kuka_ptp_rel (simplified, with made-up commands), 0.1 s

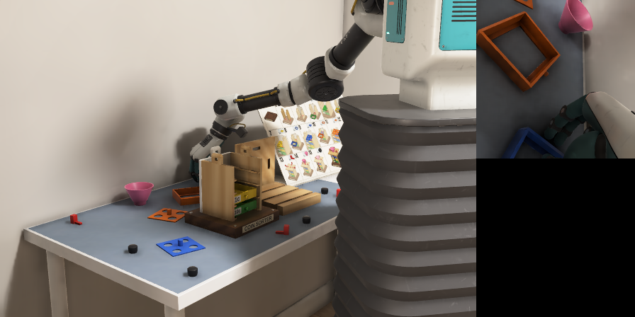R joints 8 48 56 66 -48 -53, 374 -624 20, -8 -20 -98, 95 27 -13, 16, tips 14 31 125, 24 63 126, 6 63 126, -10 40 66, -22 39 60. Torso joints 444. Base. Camera 563 1087 516, -16 -96 -24, -99 17 -1

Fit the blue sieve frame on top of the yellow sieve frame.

GRIP(14.7)
SET_thumb({thumb_x 0.5, thumb_y 3.1, thumb_z 0.0})
SET_index({index_x 0.0, index_y -3.0, index_z 0.0})
SET_middle({middle_x 0.0, middle_y -3.0, middle_z 0.0})
